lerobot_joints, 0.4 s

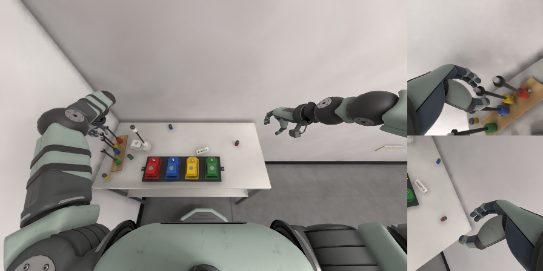R joints 169 48 6 126 24 -7 -53, 450 -271 1131, 0 0 -100, 91 42 0, 43, tips 13 11 104, 20 67 106, 6 67 105, -8 34 55. L joints 100 30 26 45 69 -13 28, 531 535 970, 0 0 -100, 17 -98 0, 33, tips 12 -16 105, 20 -62 106, 5 -62 105, -8 -34 56. Torso joints 835. Base. Head 0 56. Camera 126 0 1556, 56 0 -83, 0 -100 0
{"right_j1.pos": 168.8, "right_j2.pos": 48.1, "right_j3.pos": 5.6, "right_j4.pos": 126.5, "right_j5.pos": 23.5, "right_j6.pos": -7.0, "right_j7.pos": -53.4, "right_grip.pos": 54, "right_thumb_x.pos": 12.9, "right_thumb_y.pos": 11.0, "right_thumb_z.pos": 104.3, "right_index_x.pos": 20.0, "right_index_y.pos": 67.2, "right_index_z.pos": 105.6, "right_middle_x.pos": 5.6, "right_middle_y.pos": 66.9, "right_middle_z.pos": 105.1, "right_ring_x.pos": -8.1, "right_ring_y.pos": 33.5, "right_ring_z.pos": 55.5, "left_j1.pos": 99.6, "left_j2.pos": 29.8, "left_j3.pos": 26.5, "left_j4.pos": 45.3, "left_j5.pos": 68.9, "left_j6.pos": -12.9, "left_j7.pos": 27.5, "left_grip.pos": 41, "left_thumb_x.pos": 12.2, "left_thumb_y.pos": -16.1, "left_thumb_z.pos": 104.7, "left_index_x.pos": 20.2, "left_index_y.pos": -62.1, "left_index_z.pos": 105.6, "left_middle_x.pos": 5.3, "left_middle_y.pos": -61.9, "left_middle_z.pos": 105.5, "left_ring_x.pos": -8.3, "left_ring_y.pos": -33.8, "left_ring_z.pos": 55.5, "t1.pos": 834.9, "forward.pos": 0.0, "left.pos": 0.0, "turn_left.pos": 0.0, "pan.pos": -0.1, "tilt.pos": 56.0}

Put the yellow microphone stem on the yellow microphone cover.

{"right_j1.pos": 168.7, "right_j2.pos": 48.1, "right_j3.pos": 5.6, "right_j4.pos": 126.4, "right_j5.pos": 23.5, "right_j6.pos": -7.0, "right_j7.pos": -53.4, "right_grip.pos": 54, "right_thumb_x.pos": 13.1, "right_thumb_y.pos": 10.9, "right_thumb_z.pos": 104.2, "right_index_x.pos": 20.1, "right_index_y.pos": 67.4, "right_index_z.pos": 105.6, "right_middle_x.pos": 5.5, "right_middle_y.pos": 66.9, "right_middle_z.pos": 105.1, "right_ring_x.pos": -8.1, "right_ring_y.pos": 33.5, "right_ring_z.pos": 55.6, "left_j1.pos": 100.1, "left_j2.pos": 30.3, "left_j3.pos": 26.6, "left_j4.pos": 46.3, "left_j5.pos": 68.9, "left_j6.pos": -12.3, "left_j7.pos": 27.8, "left_grip.pos": 41, "left_thumb_x.pos": 12.1, "left_thumb_y.pos": -16.4, "left_thumb_z.pos": 104.1, "left_index_x.pos": 20.0, "left_index_y.pos": -62.3, "left_index_z.pos": 105.9, "left_middle_x.pos": 5.4, "left_middle_y.pos": -62.1, "left_middle_z.pos": 105.5, "left_ring_x.pos": -8.3, "left_ring_y.pos": -33.9, "left_ring_z.pos": 56.0, "t1.pos": 834.9, "forward.pos": 0.0, "left.pos": 0.0, "turn_left.pos": 0.0, "pan.pos": -0.1, "tilt.pos": 56.0}
